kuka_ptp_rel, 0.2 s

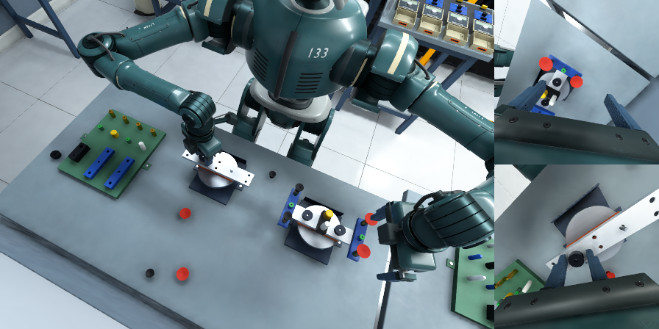R joints 82 41 -86 127 -96 95 -72, 340 -127 100, 1 -3 -100, 38 93 -3, 36. L joints 93 70 -76 108 -83 107 -31, 407 346 216, -1 1 -100, 94 33 -1, 110. Torso joints 401. Base. Camera 629 108 757, -44 -15 -89, -43 90 6

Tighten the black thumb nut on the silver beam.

R: PTP_REL {A1 0.23, A2 0.26, A3 -0.30, A4 0.28, A5 -0.19, A6 -0.48, A7 -22.59}
